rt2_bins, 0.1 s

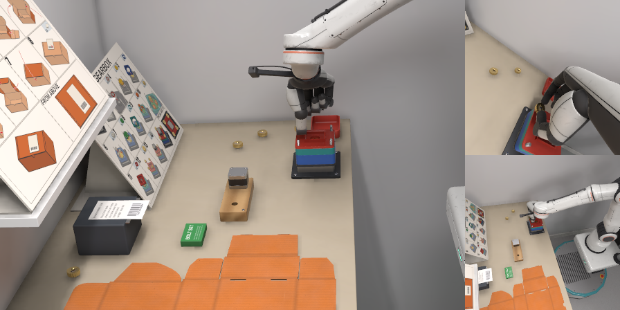R 505 -284 882, 1 -4 -100, -3 -100 4, 6, tips 23 46 154, 25 85 155, 9 62 100, -14 57 89, -30 57 80. Base. Camera 423 1433 1677, 13 -89 -44, -99 -11 -9

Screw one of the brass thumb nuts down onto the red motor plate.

0 128 128 128 127 128 90 255 128 128 128 128 127 128 128 128 127 128 128 127 128 128 127 128 128 128
